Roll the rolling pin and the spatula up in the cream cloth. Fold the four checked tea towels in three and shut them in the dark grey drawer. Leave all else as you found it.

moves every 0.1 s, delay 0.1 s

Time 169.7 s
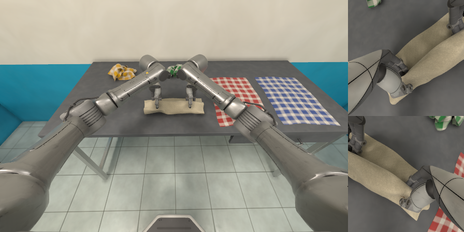C549 R522635395501583444499556583017t516535634i524569635m506569634r488568631e568591326 L477635394501583444501444417025t516468633i525428635m507426635r489426631e427586327 E500548

R500502507489500500500r500503500 L500502507489500500500t500494499m500502500r500501500
R500501505491500499500 L500502505491500500500t500494499r500501500
R500500502494500499500 L500502502494501501500t500494499
R498501498495499500500 L501502498496501501500t500495499r500501500e525484505
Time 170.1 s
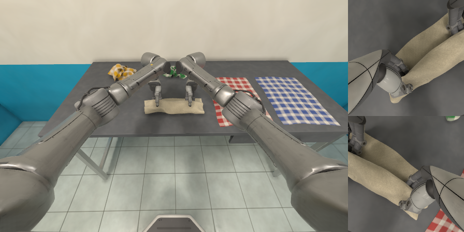C549 R522636397501573431499569573025t515530634i525571636m506571635r488572631e556580331 L477636397502572431501431428023t516468634i525431634m507427635r489427631e440578331 E500548

R494505492494497500500e474471506 L503505494495502501500t500495499e528479505
R497502494496499499500e475464508 L500504496496501500500t500496500i500499501e534473506
R508494503500503499500e480469505 L497499501499498500500t500495499i500498501e529478504
R508493503e488485502 L497497501e516489501
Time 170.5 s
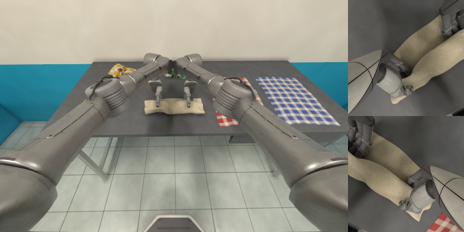C549 R520638396503566425498575566024t515530634i525571636m506570635r488572631e546569334 L478637397500566425500425434026t515472634i525431634m507429635r489428631e452569334 E500548

R503496498 L498498498
Lt500497500
Lt500498500
hold
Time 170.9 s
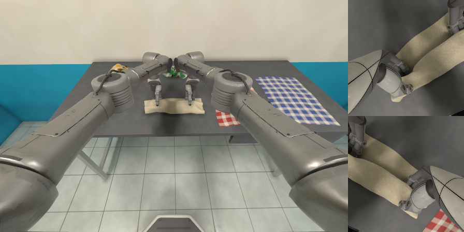C549 R522636398501567426499574567025t515530634i525571636m506571635r488572631e543564334 L477636398501567425501425433024t515469634i525430635m507428635r489428631e455565334 E500548

hold
hold
Lt500499500i500499500
hold
hold
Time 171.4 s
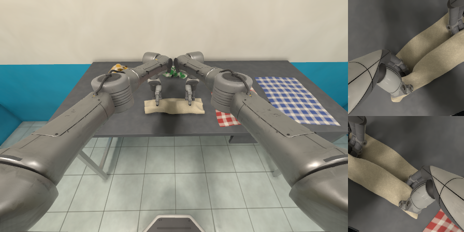C549 R522636398502567426499574567025t515530634i525571636m506571635r488572631e543564334 L477636398501567426501426433025t515470634i525429635m507428635r489428631e455565334 E500548

hold
hold
hold
R501498496502500500500t500498500i500502500m500503500r500502500e523503502 L499498494
R501496495505500500500t500499500i500501500m500501500r500501500e548504505 Le504501500
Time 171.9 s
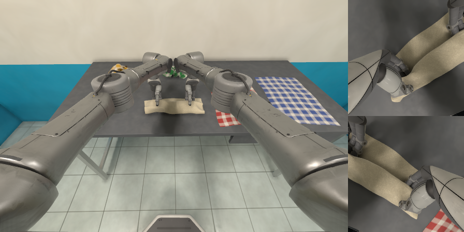C549 R522636398502567426499574567025t515530634i525571636m506571635r488572631e543564334 L477636398501567426501426433026t515470635i525429635m507428635r489428631e455565334 E500548

R503495495506500500500t499496500i500504500m500504500r500504500e544503502
R503495496506501501500t500499500i500501500m500501500r500501500e526502501
R501496498505501501500t499496500i500503500m500504500r500503500e515501500
R500495499505500501500t500499500i499500500m500501500r500501500
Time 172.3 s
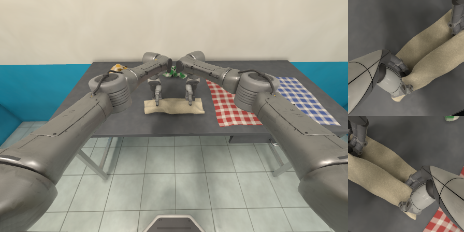C549 R522635398501573432499568573031t515527634i525574636m507574635r488575631e562565335 L477636398501567426501426433026t515470635i525429635m507428635r489428631e453566334 E500548

R501496500505500501500t499496500i500504500m500504500r500504500
R501496500506500500500t500499500i500501500m500501500r500501500
R501497499506500500500t499496500i500504500m500503500r500503500
R501497498506501500500t500499500i500500499m500501500r501500500
